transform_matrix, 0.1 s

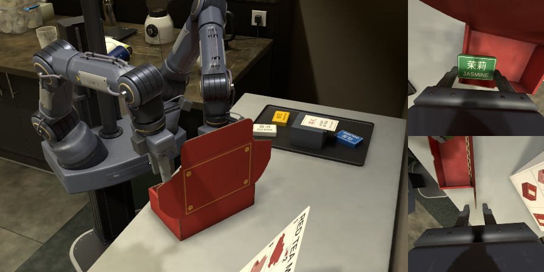R 586 -115 241, -1 12 -99, 100 2 -1, 30. L 482 127 115, 8 1 -100, 10 -99 0, 84. Base. Camera 1287 -464 796, -71 48 -51, 57 82 -3
right matrix: -0.018 1.000 -0.008 0.586 0.993 0.019 0.120 -0.115 0.120 -0.005 -0.993 0.241; gripper: 0.030
left matrix: 0.991 0.102 0.081 0.482 0.102 -0.995 0.013 0.127 0.081 -0.004 -0.997 0.115; gripper: 0.084
base: 0.000 0.000 0.000

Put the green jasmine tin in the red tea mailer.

right matrix: -0.018 1.000 -0.008 0.586 0.993 0.019 0.120 -0.115 0.120 -0.006 -0.993 0.241
left matrix: 0.995 0.050 0.090 0.501 0.049 -0.999 0.009 0.063 0.090 -0.005 -0.996 0.115; gripper: 0.079
